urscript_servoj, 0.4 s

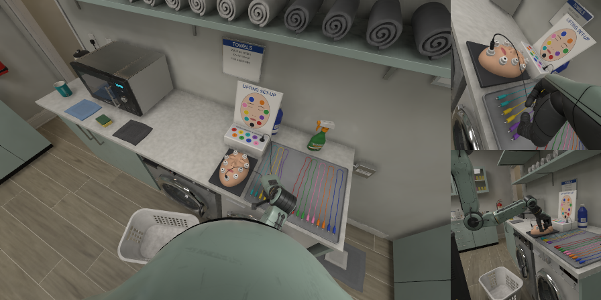R joints 29 -7 115 19 -73 -42, 494 -146 88, 5 -13 -99, 98 18 3, 4, tips 22 40 129, 24 74 131, 8 52 89, -13 49 80. Torso joints 839. Base. Camera 104 8 911, 60 7 -80, 11 -99 0
servoj([0.5072, -0.1190, 2.0029, 0.3336, -1.2801, -0.7335])
rq_move(245)
set_thumb([0.022, 0.040, 0.129])
set_index([0.024, 0.074, 0.131])
set_middle([0.008, 0.052, 0.089])
set_ring([-0.013, 0.049, 0.080])
set_torso([0.839])
set_base([0.000, 0.000, 0.0000])

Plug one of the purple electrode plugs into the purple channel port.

servoj([0.5379, -0.1277, 1.9862, 0.2197, -1.2211, -0.4525])
rq_move(246)
set_thumb([0.022, 0.039, 0.128])
set_middle([0.008, 0.052, 0.090])
set_ring([-0.013, 0.049, 0.079])
set_base([0.000, 0.000, -0.0001])
